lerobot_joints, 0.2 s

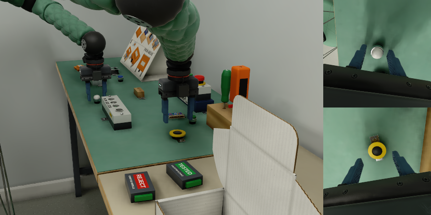R joints 61 77 -89 118 -110 70 -23, 570 -461 68, 0 0 -100, 93 -37 0, 68. L joints 70 28 -104 115 63 -77 -20, 555 -19 25, 0 0 -100, 93 -37 0, 48. Torso joints 845. Base. Camera -188 -1269 498, 61 71 -34, 76 -65 0
{"right_j1.pos": 60.8, "right_j2.pos": 76.8, "right_j3.pos": -88.8, "right_j4.pos": 118.4, "right_j5.pos": -110.0, "right_j6.pos": 69.6, "right_j7.pos": -23.0, "right_grip.pos": 62, "left_j1.pos": 70.1, "left_j2.pos": 28.3, "left_j3.pos": -104.4, "left_j4.pos": 115.0, "left_j5.pos": 62.9, "left_j6.pos": -76.8, "left_j7.pos": -19.7, "left_grip.pos": 43, "t1.pos": 844.9, "forward.pos": 0.0, "left.pos": 0.0, "turn_left.pos": 0.0}

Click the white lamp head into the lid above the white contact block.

{"right_j1.pos": 60.8, "right_j2.pos": 76.8, "right_j3.pos": -88.8, "right_j4.pos": 118.4, "right_j5.pos": -110.0, "right_j6.pos": 69.6, "right_j7.pos": -23.0, "right_grip.pos": 62, "left_j1.pos": 70.1, "left_j2.pos": 28.3, "left_j3.pos": -104.4, "left_j4.pos": 115.0, "left_j5.pos": 63.0, "left_j6.pos": -76.9, "left_j7.pos": -19.7, "left_grip.pos": 7, "t1.pos": 844.9, "forward.pos": 0.0, "left.pos": 0.0, "turn_left.pos": 0.0}
